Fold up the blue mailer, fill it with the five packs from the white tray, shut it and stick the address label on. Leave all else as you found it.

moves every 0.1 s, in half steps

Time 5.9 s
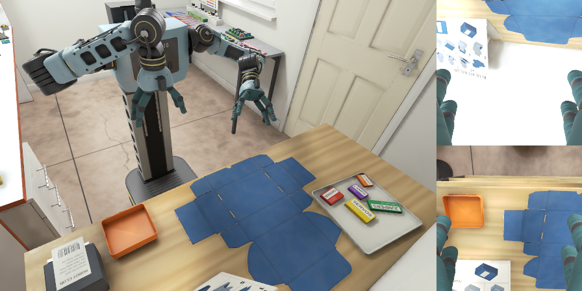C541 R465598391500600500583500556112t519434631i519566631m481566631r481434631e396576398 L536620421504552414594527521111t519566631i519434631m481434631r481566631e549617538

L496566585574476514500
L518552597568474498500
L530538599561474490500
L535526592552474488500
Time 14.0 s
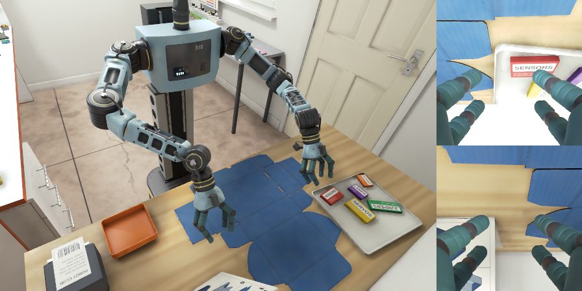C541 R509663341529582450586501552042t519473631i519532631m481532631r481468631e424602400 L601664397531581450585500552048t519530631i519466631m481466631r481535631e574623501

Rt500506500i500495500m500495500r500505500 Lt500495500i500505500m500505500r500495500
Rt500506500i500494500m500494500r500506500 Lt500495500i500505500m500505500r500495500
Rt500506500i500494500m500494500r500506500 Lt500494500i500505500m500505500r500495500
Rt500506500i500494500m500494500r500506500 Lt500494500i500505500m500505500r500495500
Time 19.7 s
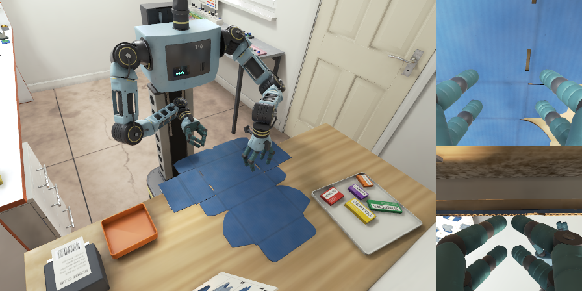C541 R490680455551529419585500553004t518490631i519510631m481510631r481490631e420653436 L546670419505600494584499554060t519538631i519462631m481462631r481538631e566629496

R501602510502498501500e446526565 L426536485518502512500
R514590483503498502500e463512538 L461552494
R529560457 L486556500502500504500
R537532443 L496552502
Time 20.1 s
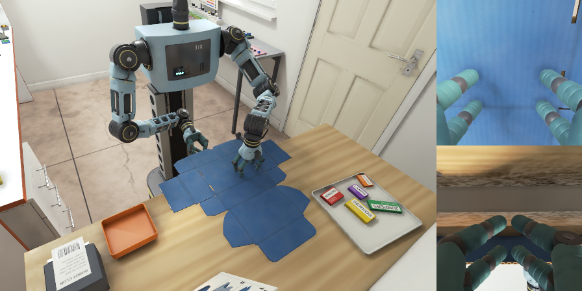C541 R493693452550530419585500553004t518490631i519510631m481510631r481490631e414656445 L539679417500600500584500553060t519538631i519462631m481462631r481538631e560631490

R531512453 L499534502
R518502473
hold
hold
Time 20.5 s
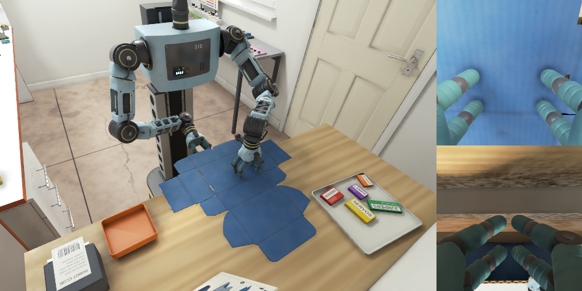C541 R496694447551530419585500553004t518490631i519510631m481510631r481490631e414655442 L538680417500600500584500554060t519539631i519462631m481463631r481538631e559631490

Lt499499500m500499501
Lm500498501
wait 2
R501502496 Lr500499500
Lt500498500i500499501
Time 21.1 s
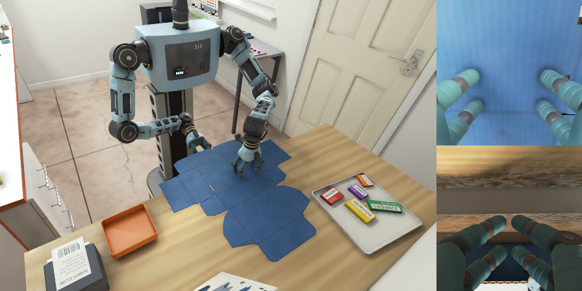C541 R496694447551530419585500553004t518490631i519510631m481510631r481490631e414655442 L538680417500600499584500554060t519539631i519462631m481463631r481538631e559631490

Lm500497500
hold
hold
R500476500 Lt499498501
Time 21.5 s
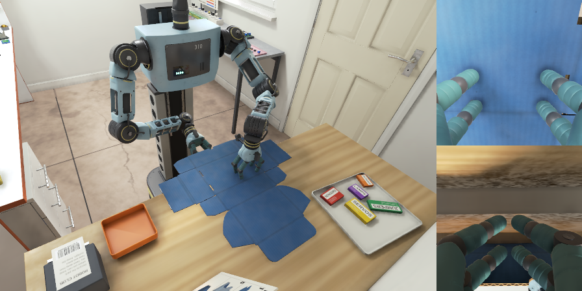C541 R496694447551530419585500553004t518490631i519510631m481510631r481490631e414655442 L538680417500600500584500554060t519538631i519462631m481462631r481538631e559631490

R500450500
R503430495
R507426490e502490479 Lm500499501
R513428480 Lr500499501
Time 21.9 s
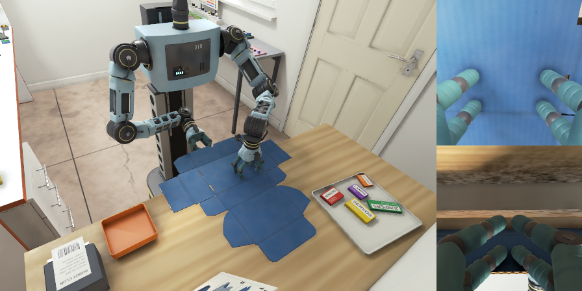C541 R496685446551531420584500553004t518490631i519510631m481510631r481490631e413654440 L538680417500600500584500554060t518538631i519462631m481461631r481538631e559631490

R520432470498500499500
R526440457497500498500
R531452449498500499500 Lt500498501m500499500r500501500
R536464442508500503500
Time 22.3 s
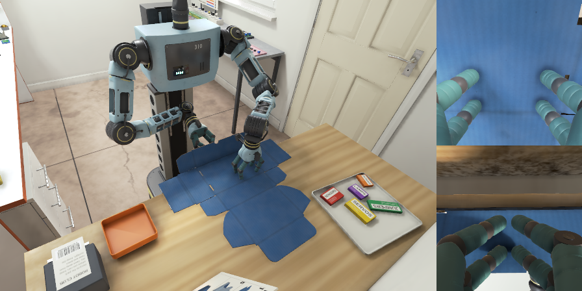C541 R499676442551530420584500554004t518490631i519510631m481510631r481490631e414652435 L538679417500600500584500554060t518538631i519462631m481461632r481537632e559631490

R538476441522500503500
R533484453541496496500 L501518503500502500500t500498500
R526492464556494487500e471476467
R520496473569490490500m500501501e463470461 Lm500500499
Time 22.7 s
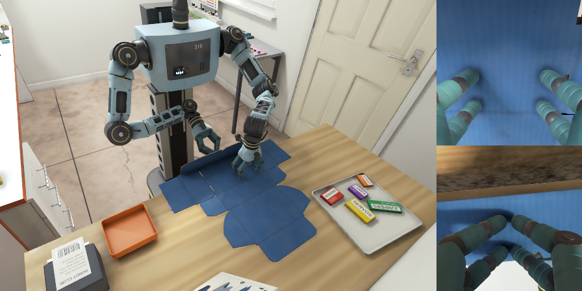C541 R505672433553544428584488554004t518490631i519510631m481510631r481491631e413649431 L538680417500600500584500554060t519538631i519462631m481461631r481538631e559631490

R515498474574488501500r500499501e466464456 Lm500500499r500501499
R515500474574484515500e479458452 Lm500501500
R514500475568482523500e493458452
R511498483547484519500r500497502
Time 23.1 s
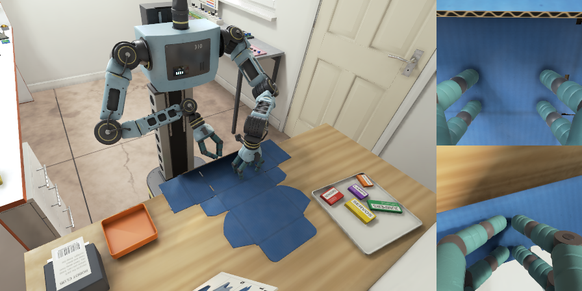C541 R508672429554572456581471551004t518490631i519510631m481511632r481492630e409643423 L538680417500600500584500554060t519538631i519462631m481461631r481538630e559631490

Rr500496502 Lr500500501
R502500497511496505500
Rr500496502
hold
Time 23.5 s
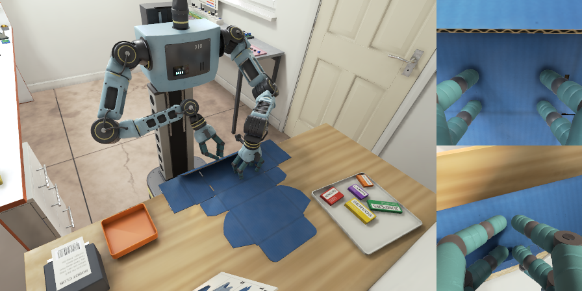C541 R508672428552578466580469551004t518490631i519510631m481511632r481491631e409641421 L538680417500600500584500554060t519538631i519462631m481462631r481539631e559631490

hold
Lr500499500
R494502498516494498500r500496502
R479494498539484495500r500495501
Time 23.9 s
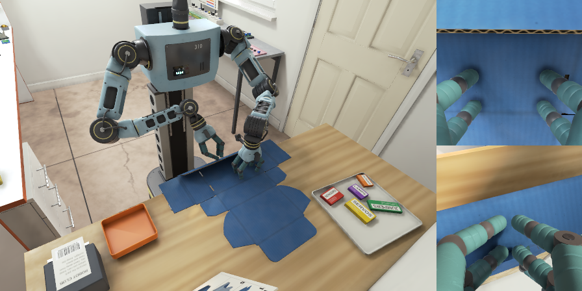C541 R508671429553580471579466551004t518490631i519510631m481511632r481491631e408640421 L538680417500600500584500554060t519538631i519462631m481461631r481538631e559631490

R463488502560476492500
R453484503573470491500
R438488510574468489500 Li500501500
R419500518572468485500 Lm500501500
